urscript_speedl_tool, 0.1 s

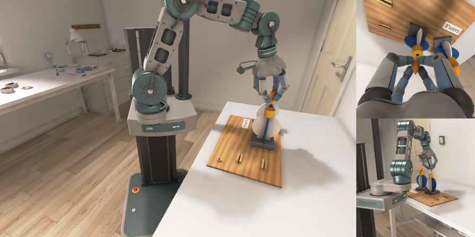R 356 270 676, 29 96 -2, 73 -20 66, 19, tips 0 -18 157, 19 0 158, 0 20 157, -19 0 157. Base. Camera 503, -1 47 88, 100 1 0

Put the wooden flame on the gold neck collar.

speedl(in_tool([0.006, 0.015, 0.038, 0.00, 0.00, 0.00]), a=5)
rq_move(248)
set_thumb([0.000, 0.000, 0.000])
set_index([0.000, 0.000, 0.000])
set_middle([0.000, 0.000, 0.000])
set_ring([0.000, 0.000, 0.000])
set_base([0.000, 0.000, 0.00])
